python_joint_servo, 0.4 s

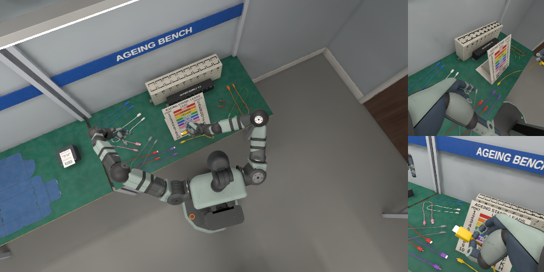R joints 126 17 63 122 34 16 18, 428 82 1121, -15 55 -82, 99 14 -9, 0, tips 14 29 91, 16 43 91, 5 38 53, -8 37 47. L joints 147 46 -9 69 -4 -82 -15, 447 422 1177, -55 -59 -59, -81 19 56, 61, tips 13 11 103, 13 -89 104, 5 -37 62, -8 -34 56. Torso joints 830. Base. Camera -40 123 2523, 28 -9 -95, -24 -97 2
right.servo_j([2.202, 0.305, 1.105, 2.124, 0.598, 0.271, 0.323])
right.gripper.move(0.000)
right.move_thumb(0.014, 0.029, 0.091)
right.move_index(0.016, 0.043, 0.091)
right.move_middle(0.005, 0.038, 0.053)
right.move_ring(-0.008, 0.037, 0.047)
left.servo_j([2.567, 0.803, -0.159, 1.197, -0.067, -1.434, -0.262])
left.gripper.move(0.061)
left.move_thumb(0.013, 0.011, 0.103)
left.move_index(0.013, -0.089, 0.104)
left.move_middle(0.005, -0.037, 0.062)
left.move_ring(-0.008, -0.034, 0.056)
torso.move(0.830)
base.move(0.000, 0.000, 0.000)

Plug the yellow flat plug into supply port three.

right.servo_j([2.360, 0.497, 1.189, 2.039, 0.594, -0.112, 0.346])
right.move_thumb(0.015, 0.035, 0.088)
right.move_index(0.017, 0.038, 0.089)
left.servo_j([2.565, 0.803, -0.159, 1.195, -0.067, -1.434, -0.263])
left.move_thumb(0.013, 0.010, 0.103)
left.move_index(0.014, -0.089, 0.104)
